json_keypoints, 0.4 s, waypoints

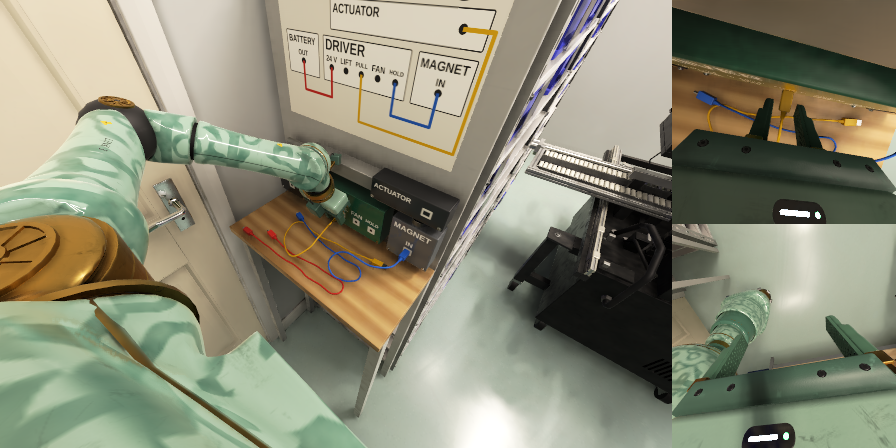R 223 -412 260, 0 0 -100, 0 -100 0, 110. L 484 382 80, 39 0 -92, 0 -100 0, 30. Base. Head 41 45. Camera 109 53 551, 53 46 -71, 66 -75 0
{"right": {"points": [222.7, -411.5, 379.9, 222.6, -346.6, 259.9, 222.8, -476.6, 259.9]}, "left": {"points": [437.3, 382.2, 190.5, 483.8, 357.1, 79.9, 483.6, 406.9, 79.8]}, "base": [0.0, 0.0, 0.000], "head": [0.715, 0.786]}

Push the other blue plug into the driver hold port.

{"right": {"points": [223.4, -411.5, 379.7, 223.3, -346.5, 259.7, 223.5, -476.5, 259.7]}, "left": {"points": [423.9, 384.7, 212.4, 475.0, 361.0, 103.1, 472.0, 413.7, 103.1]}, "base": [0.1, 0.0, -0.001]}
